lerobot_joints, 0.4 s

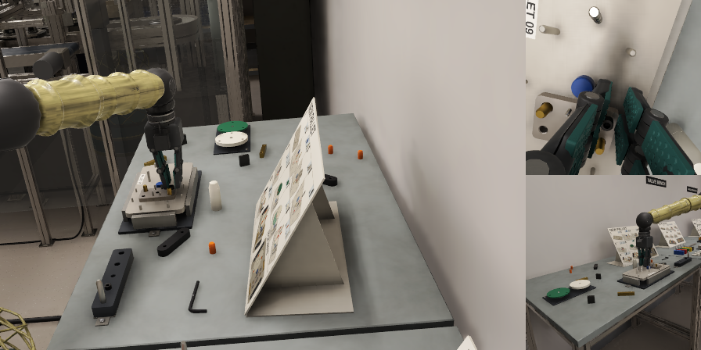R joints 120 65 54 116 -83 -77 -13, 648 -372 73, 1 0 -100, 86 -51 1, 16. Torso joints 613. Base. Camera 227 -1653 672, 42 80 -42, 86 -50 -8
{"j1.pos": 120.1, "j2.pos": 65.3, "j3.pos": 53.9, "j4.pos": 115.7, "j5.pos": -83.0, "j6.pos": -77.0, "j7.pos": -13.3, "grip.pos": 14, "t1.pos": 613.1, "forward.pos": 0.0, "left.pos": 0.0, "turn_left.pos": 0.0}

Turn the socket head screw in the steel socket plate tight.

{"j1.pos": 120.1, "j2.pos": 65.4, "j3.pos": 54.2, "j4.pos": 115.9, "j5.pos": -82.9, "j6.pos": -77.2, "j7.pos": -18.7, "grip.pos": 14, "t1.pos": 612.3, "forward.pos": 0.0, "left.pos": 0.0, "turn_left.pos": 0.0}
